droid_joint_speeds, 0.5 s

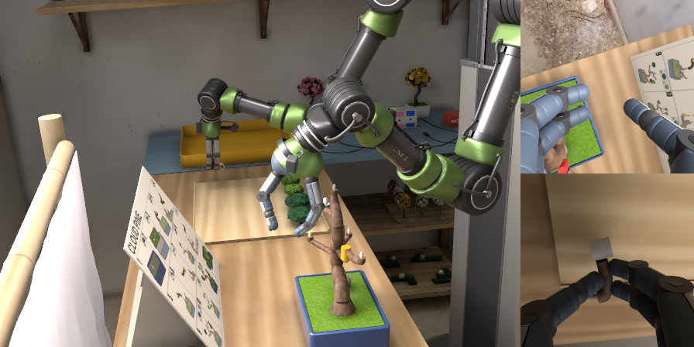R joints 47 21 83 -26 -82 -123, 442 -645 90, 10 8 -99, 22 97 10, 4, tips 0 -12 144, 12 9 146, -12 9 146. L joints 1 16 117 21 -87 138, 615 204 262, 30 12 -95, 72 -68 14, 32, tips 0 24 145, 12 -25 146, -12 -24 147. Torso joints 603. Base. Camera 1070 1118 734, -38 -86 -34, -90 43 -6

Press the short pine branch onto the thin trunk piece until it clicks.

[0.01, -0.30, 0.57, 0.80, -0.47, 0.67, 1.00, 0.000, 0.000, 0.000, 0.000, 0.000, 0.000, 0.000, 0.000, 0.000, -0.19, -0.39, 0.26, 0.69, 0.40, -1.29, 0.76, 0.000, 0.000, 0.000, 0.000, 0.002, 0.000, 0.000, -0.001, -0.001, 0.000, 0.000, 0.000, 0.000]
